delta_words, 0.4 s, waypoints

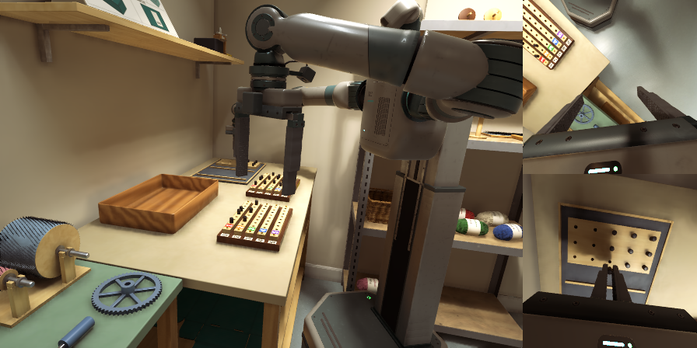R -124 370 1772, -1 100 0, 97 1 -22, 11. L 12 163 573, 0 100 0, 64 0 -77, 128. Base. Camera 1229, 1 26 97, 100 -5 0

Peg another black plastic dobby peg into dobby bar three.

R right 24 up 45 near 155 tipaway 0 close 4 L right 0 B500500500
